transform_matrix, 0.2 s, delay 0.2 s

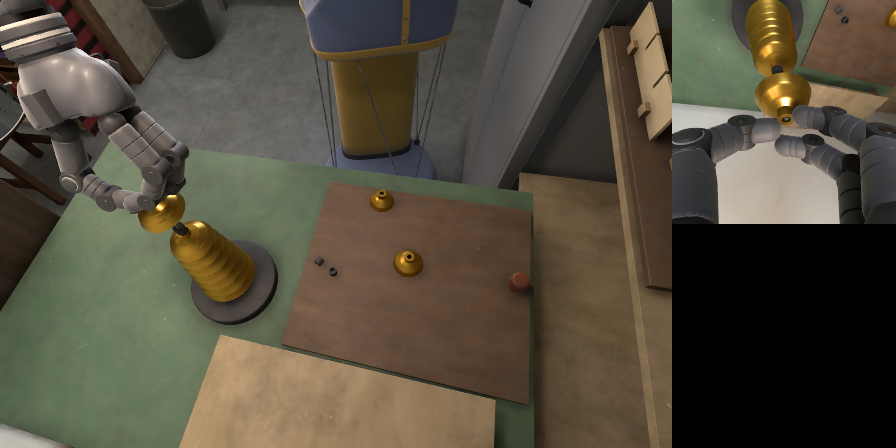R 794 -367 1262, 44 12 -89, 4 99 16, 1, tips 0 -14 159, 15 17 161, -15 2 156. Base. Camera 1039 -103 1624, -47 -7 -88, 5 99 -10
matrix: -0.895 0.043 0.443 0.794 0.108 0.987 0.123 -0.367 -0.432 0.158 -0.888 1.262; gripper: 0.001; thumb: 0.000 -0.014 0.159; index: 0.015 0.017 0.161; middle: -0.015 0.002 0.156
base: 0.000 0.000 0.000

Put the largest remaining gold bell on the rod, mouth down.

matrix: -0.895 0.042 0.443 0.794 0.107 0.987 0.123 -0.368 -0.432 0.158 -0.888 1.258; gripper: 0.000; thumb: 0.000 -0.005 0.153; index: 0.015 0.006 0.156
